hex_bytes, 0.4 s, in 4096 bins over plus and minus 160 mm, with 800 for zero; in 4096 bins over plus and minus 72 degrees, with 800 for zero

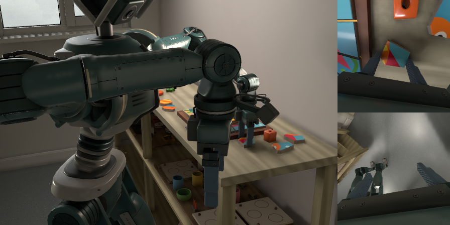R 70 337 598, 0 100 0, -21 0 -98, 110. L 262 573 1315, -1 100 0, 22 0 -98, 63. Base. Camera 597, -1 33 94, 100 3 0

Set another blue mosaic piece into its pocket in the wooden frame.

8008008008008008000008467005987FE800685759800800800
